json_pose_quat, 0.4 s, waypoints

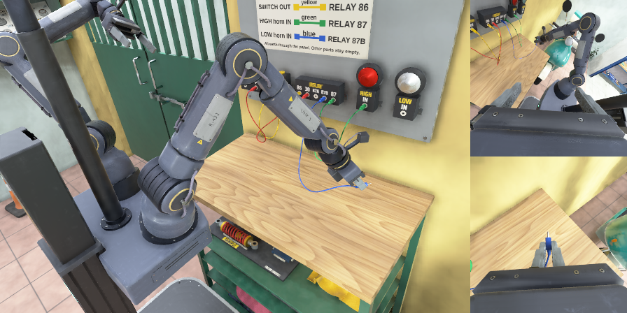R 515 -478 157, 47 -31 -83, -55 -83 0, 11. L 296 175 566, 3 -82 -58, -85 -32 42, 110. Base. Camera -221 -779 783, 56 63 -54, 68 -72 -13
{"right": {"position": [0.515, -0.478, 0.157], "rotation": [0.085, 0.915, -0.276, 0.282], "gripper": 0.011}, "left": {"position": [0.296, 0.175, 0.566], "rotation": [0.396, 0.778, -0.427, 0.235], "gripper": 0.110}, "base": [0.000, 0.000, 0.000]}

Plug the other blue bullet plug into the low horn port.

{"right": {"position": [0.607, -0.496, 0.279], "rotation": [0.025, 0.955, -0.075, 0.285], "gripper": 0.000}, "left": {"position": [0.296, 0.174, 0.566], "rotation": [0.395, 0.778, -0.427, 0.236]}}
